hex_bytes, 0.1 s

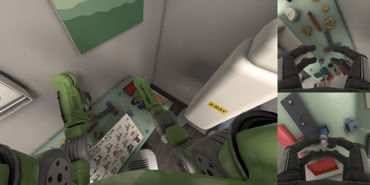R 13 769 439, 0 100 0, -92 0 -40, 18, tips 19 -16 131, 18 18 131, -18 8 127, -18 -8 127. L -339 613 308, 0 100 1, -27 0 96, 37, tips 18 26 130, 18 -26 131, -18 -26 130, -18 26 130. Base. Head -7 56. Camera 1677, 0 83 56, 100 0 0

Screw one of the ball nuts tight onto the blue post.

8027DA8008067F7AA7FA37F58177E98007F37F48007E97F880081A7F7800800800800800800B63800800800800800800800800800800800800800800800800800
